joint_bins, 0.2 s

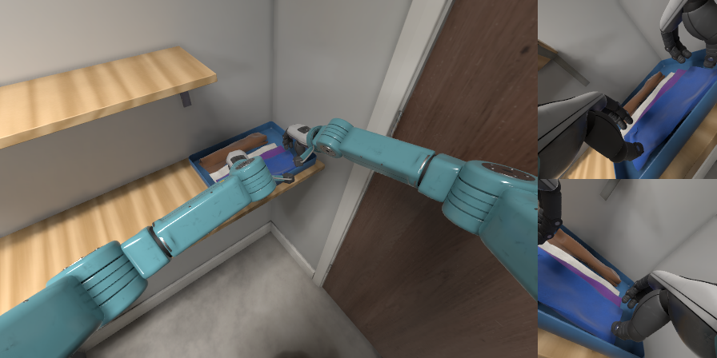R joints 70 26 -78 64 39 -31 38, 692 -145 67, 26 8 -96, 91 30 28, 37, tips 15 21 124, 21 73 125, 4 73 125. L joints 53 -1 -62 72 -12 -84 76, 603 17 66, 26 9 -96, -91 -30 -28, 37, tips 15 -21 124, 21 -73 125, 4 -73 125. Torso joints 328. Base. Camera 140 -9 563, 67 -8 -74, -12 -99 0

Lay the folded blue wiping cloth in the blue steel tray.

120 138 137 151 105 123 146 98 128 128 128 128 128 128 128 128 128 124 133 125 145 121 119 130 97 128 128 128 128 128 128 128 128 128 128 128 128 128
